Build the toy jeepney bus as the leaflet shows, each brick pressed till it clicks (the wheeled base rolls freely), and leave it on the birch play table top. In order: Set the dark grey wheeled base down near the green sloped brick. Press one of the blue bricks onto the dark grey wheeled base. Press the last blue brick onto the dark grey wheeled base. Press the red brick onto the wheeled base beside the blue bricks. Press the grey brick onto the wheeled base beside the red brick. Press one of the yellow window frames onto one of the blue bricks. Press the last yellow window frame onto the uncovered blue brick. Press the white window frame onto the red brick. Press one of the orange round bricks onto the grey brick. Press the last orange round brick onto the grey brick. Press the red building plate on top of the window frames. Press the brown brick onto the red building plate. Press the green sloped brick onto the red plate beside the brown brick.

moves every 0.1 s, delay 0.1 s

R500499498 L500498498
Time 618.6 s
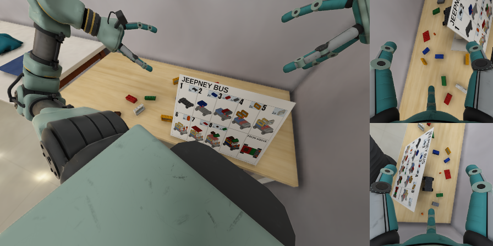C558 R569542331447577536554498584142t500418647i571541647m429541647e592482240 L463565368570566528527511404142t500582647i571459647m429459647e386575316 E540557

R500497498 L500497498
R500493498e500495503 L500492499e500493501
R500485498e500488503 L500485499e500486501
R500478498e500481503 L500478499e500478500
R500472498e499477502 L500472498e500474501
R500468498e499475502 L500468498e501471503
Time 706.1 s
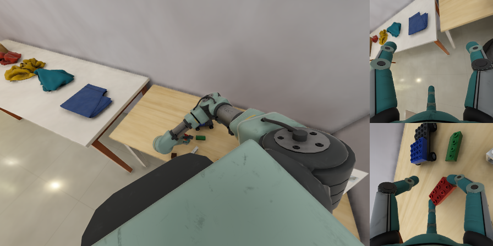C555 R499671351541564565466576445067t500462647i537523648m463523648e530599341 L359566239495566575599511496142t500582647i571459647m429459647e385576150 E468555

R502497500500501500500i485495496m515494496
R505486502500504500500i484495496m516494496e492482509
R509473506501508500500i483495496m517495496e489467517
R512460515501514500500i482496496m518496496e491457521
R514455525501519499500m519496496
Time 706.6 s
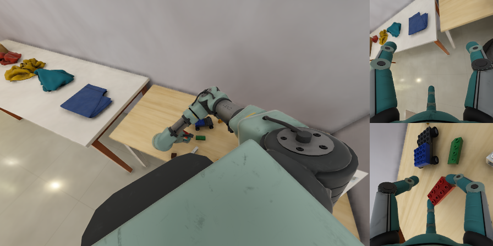C555 R501663353546564562462577449065t500462647i537520647m463520647e528590345 L359566239495566575599511496142t500582647i571459647m429459647e385576150 E468555

R516455536501521499500i481496496m520496495
R518459542501521499500i480496495e506458516
R525462543501521499500i479496495m521496495e511461514
R531463540501520499500i478496495m522496495
R539466533501519500500i477495495
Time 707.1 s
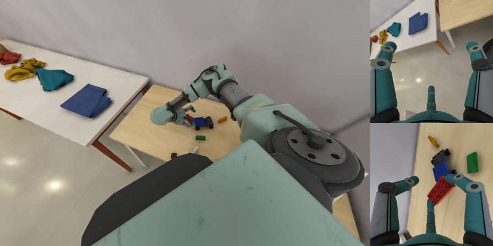C555 R512644371565562543448578466065t500462647i537520647m463519647e532572352 L359566239495566575599511496142t500582647i571459647m429459647e385576150 E468555

R546471527501518500500i477495494m523496494
R552487520501517500500i476495494m524496494
R553506515500516500500i475495494m525496494
R546528510500516500500i474495494e526524495
R537543508500515500500i474495493m526495493e515537491
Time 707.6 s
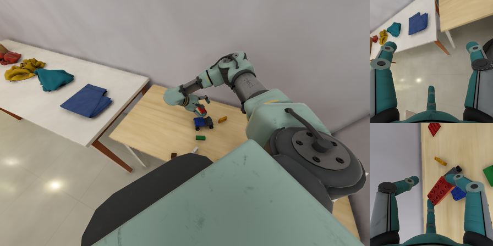C555 R531643378573562527441578479064t500462647i537519647m463519647e547568354 L359566239495566575599511496142t500582647i571459647m429459647e385576150 E468555

R526553506500514500500i473495493m527495493e502545488
R519556504500512500500i472495493m528495493e494546486
R513553503501509501500i472495492m529495492e491546484
R510546502501507501500i471495492
R506529501i470495492m530495492
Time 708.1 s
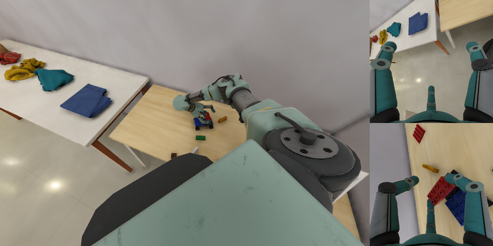C555 R540666380577562514439578490064t500462647i537519647m463519647e546587348 L359566239495566575599511496142t500582647i571459647m429459647e385576150 E468555

Rm531495491
Ri469495491
R501499499i468495491m532495491
Ri467494490
R501499499500500501500m533495490
R501500500499500503500i466494490m534495490
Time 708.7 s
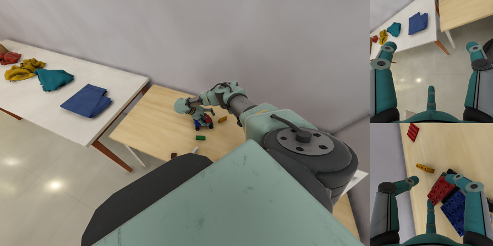C555 R540670380577562513438578491064t500462647i537519647m463519647e545590347 L359566239495566575599511496142t500582647i571459647m429459647e385576150 E468555

R500500500498500506500i466494489m535495489
R501501500497499508500i465494489
R501502499498499508500i464494489m536495489
R502501499499499506500i464494488m536494488
Ri463494488m537494488
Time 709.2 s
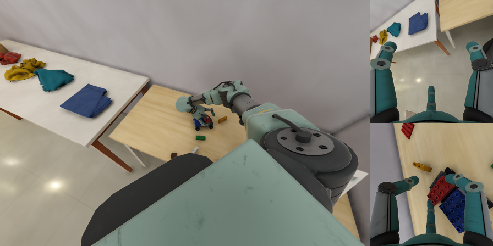C555 R540671380571569512432572489064t500462647i536519647m463519647e550588347 L359566239495566575599511496142t500582647i571459647m429459647e385576150 E468555

R501499500m538494488
Ri462494487m538494487
Rm539494487
Ri461494486m539494486
Ri460494486m540494486
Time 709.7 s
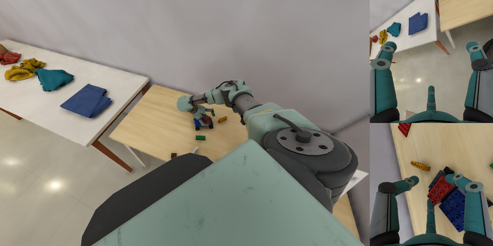C555 R540671380570571512430571488064t500462647i536519647m464519647e550588347 L359566239495566575599511496142t500582647i571459647m429459647e385576150 E468555

R498500499500500498500
R495501498500501497500i459493485m541494485
R495502498500501497500m542494485
R498502499i458493484m542494484
R500502499m543494484
R501502500i457493484
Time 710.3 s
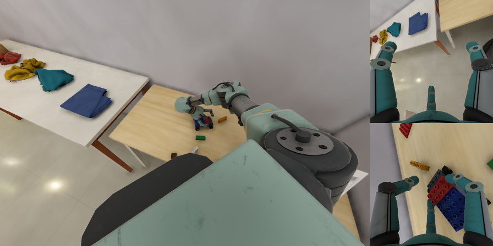C555 R538672380572568511433573489064t500462647i536519647m464519647e546590347 L359566239495566575599511496142t500582647i571459647m429459647e385576150 E468555

R501502500i457493483m543494483
R501502500m544494483
R501501499i456493483
hold
Ri456494482m544494482
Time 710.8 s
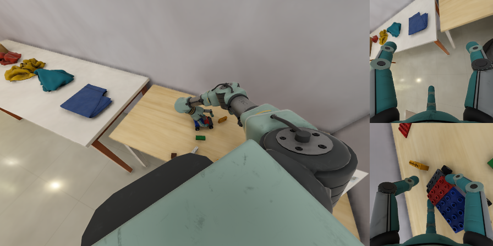C555 R538673380572568511433573489064t500462647i536519647m464519647e546591347 L359566239495566575599511496142t500582647i571459647m429459647e385576150 E468555

hold
Rm544495482
hold
R502503499i455495482m545495482
R501505499
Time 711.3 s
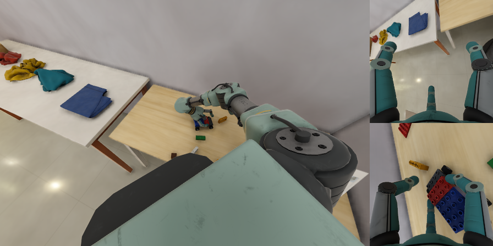C555 R538673380572568511433573489064t500462647i536519647m464519647e546591346 L359566239495566575599511496142t500582647i571459647m429459647e385576150 E468555

R501508499
R501510499m545496482
R502511499i454497482m545497482
R502512499i454498482m545499482
hold
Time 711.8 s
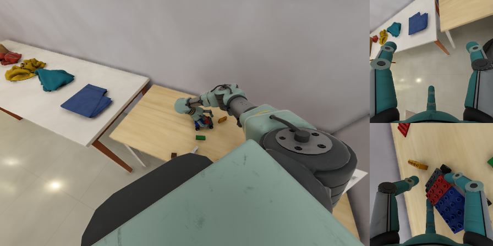C555 R538674381572568511433573489061t500462647i538515646m465515646e545592347 L359566239495566575599511496142t500582647i571459647m429459647e385576151 E468555

Ri454500483m544501483
R503505498i453502483m543502484
R503502498i452503483m544505484
R504499498i452504483m544506484
R505496498i452505483m544505484
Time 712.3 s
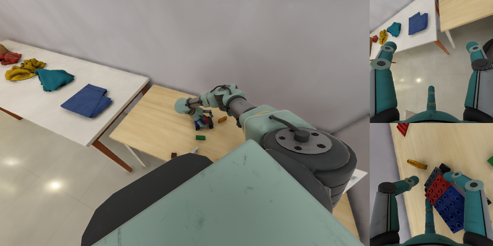C555 R538674381572569511432573489061t500462647i538514646m465513646e545592346 L359566239495566575599511496142t500582647i571459647m429459647e385576150 E468555

Rm544505484
Ri451504482m545505483
Ri450504481m546504482
R502501499i451503480
Ri451502480m547503481
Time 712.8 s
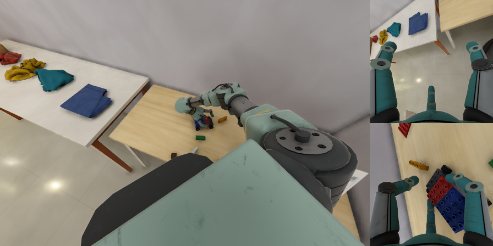C555 R539673380572568511433573489064t500462647i537520647m464519647e546591347 L359566239495566575599511496142t500582647i571459647m429459647e385576150 E468555

hold
Rm548502481
R501500499
R500498499
R500497499m548502480
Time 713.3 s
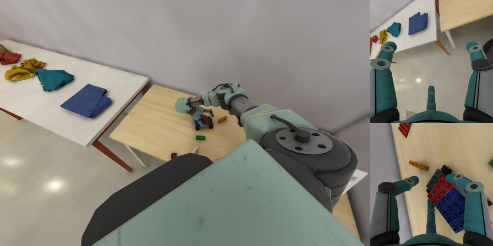C555 R539673380572568511433573489065t500462647i537521647m465521647e546591347 L359566239495566575599511496142t500582647i571459647m429459647e385576150 E468555

R501496499
R501497499
R501497499m548497480
hold
hold
